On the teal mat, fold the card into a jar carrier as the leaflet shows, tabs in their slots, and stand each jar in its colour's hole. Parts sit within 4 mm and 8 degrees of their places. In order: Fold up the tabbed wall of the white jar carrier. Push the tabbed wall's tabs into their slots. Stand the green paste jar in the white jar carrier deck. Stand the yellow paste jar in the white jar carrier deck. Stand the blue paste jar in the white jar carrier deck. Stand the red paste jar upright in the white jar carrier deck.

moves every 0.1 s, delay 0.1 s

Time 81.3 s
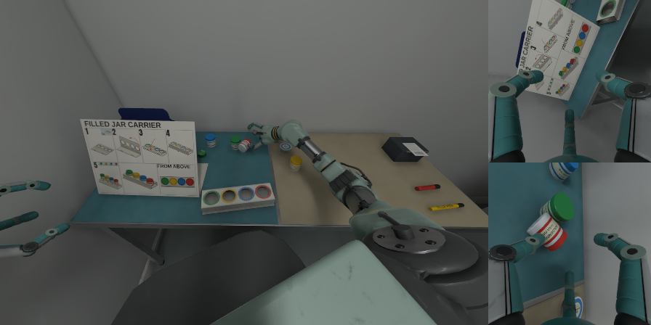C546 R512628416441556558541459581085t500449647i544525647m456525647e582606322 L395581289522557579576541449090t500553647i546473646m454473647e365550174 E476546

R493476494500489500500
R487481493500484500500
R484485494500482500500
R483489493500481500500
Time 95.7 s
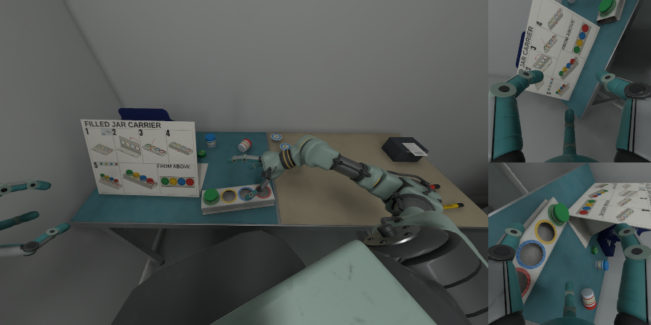C546 R500614342418556509481459589142t500418647i571541646m429541646e610596308 L395581289522557579576541449090t500553647i546473646m454473647e365551174 E476546

R524499509500504500500t500513500i489493500m511494500
R546499519500507500500t500512500i490494500m510494500
R563498525500509500500t500509500i490494500m509495500e541455473
R567498527500510501500t500506500i490494500m510494500e539449472
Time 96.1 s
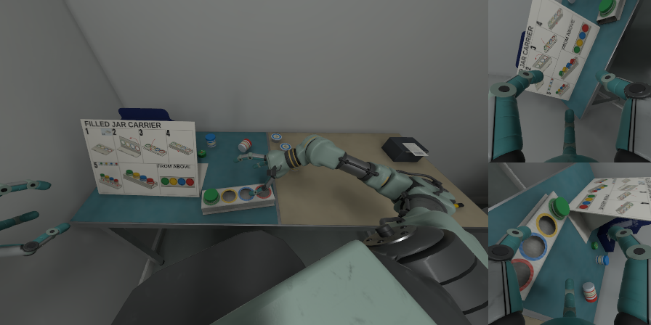C546 R507614345418556512485459590125t500430647i561535647m439535647e616592304 L395581289523557579576541449090t500553647i546473646m454473647e366551174 E476546

R562499525500509500500t500504500i490494500m510494500e531449477
R553499523501508500500t500505500i490494500m509494500e521464481
R549499521501507500500t500507500i496498500m508495500e513489479
R554501522500508500500t500508500i496498500m504498500e509511474
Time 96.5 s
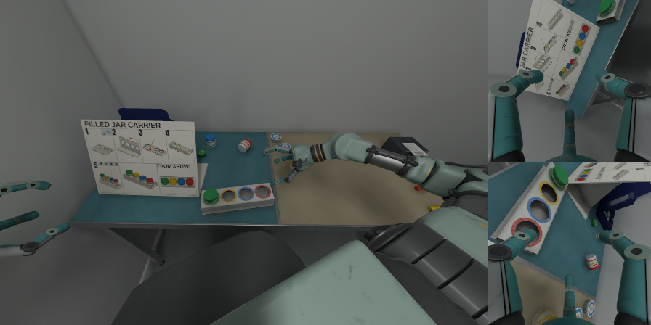C546 R528614355420556521495459591102t500437647i549528647m450529647e627574296 L394581289522557579575541449090t500553647i546473646m454473647e365551174 E476546

R562501524500510500500t500508500i496498500m503498500
R567503526500510500500t500498500i498499500m502499500
R567504526500510500500t500504500i489494499m512494499
R561505525500509499500t500502500i499499500m501500500
